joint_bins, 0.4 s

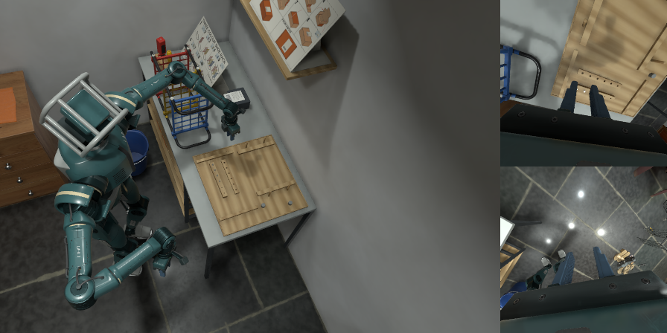R joints 116 70 -117 125 -95 94 -118, 368 -345 366, 3 -27 -96, -16 -95 26, 36. L joints 89 60 -110 78 94 -64 57, 517 412 235, 10 -3 -99, 63 -77 9, 24. Torso joints 499. Base. Camera 537 -702 1854, 6 51 -86, 98 13 14

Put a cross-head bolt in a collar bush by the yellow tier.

128 128 128 128 128 128 128 84 110 92 112 132 102 149 178 55 128 128 128 128
